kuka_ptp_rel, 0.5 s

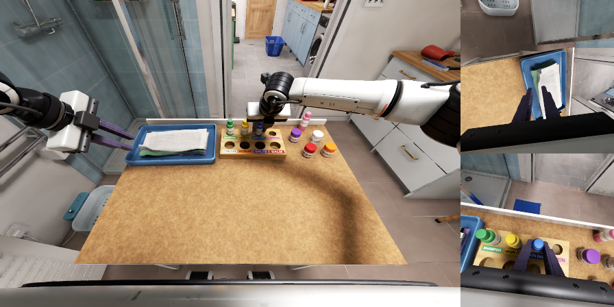R joints 92 27 -100 86 -114 68 66, 626 -118 61, 47 0 -88, 0 -100 0, 29. L joints 81 79 -75 119 -95 68 -51, 479 314 133, 43 -21 -88, 90 2 43, 24. Torso joints 288. Base. Head 0 50. Camera 147 0 473, 64 0 -76, 0 -100 0

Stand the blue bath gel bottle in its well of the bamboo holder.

R: PTP_REL {A1 0.11, A2 -0.01, A3 0.07, A4 -0.01, A5 0.06, A6 0.11, A7 -0.07}
R: GRIP(42.7)
L: PTP_REL {A1 0.01, A2 0.04, A3 0.01, A4 0.05, A5 0.01, A6 0.00, A7 0.01}
